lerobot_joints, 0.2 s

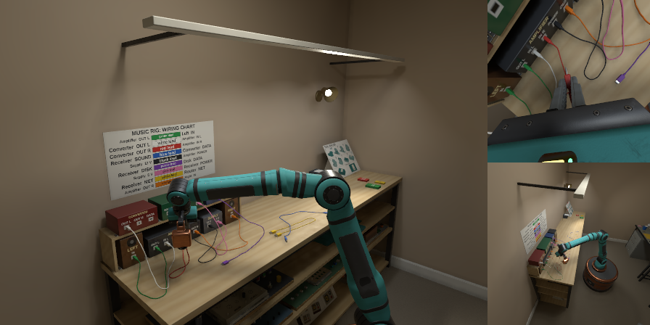R joints -29 15 82 -26 79 -98, 781 293 157, 28 -33 -90, -75 -66 1, 10. Camera -100 1122 733, 55 -80 -24, -82 -57 -1
{"j1.pos": -29.2, "j2.pos": 15.2, "j3.pos": 81.5, "j4.pos": -25.8, "j5.pos": 79.0, "j6.pos": -98.3, "grip.pos": 9}

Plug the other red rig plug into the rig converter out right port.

{"j1.pos": -29.9, "j2.pos": 19.5, "j3.pos": 73.1, "j4.pos": -22.8, "j5.pos": 73.3, "j6.pos": -119.3, "grip.pos": 0}
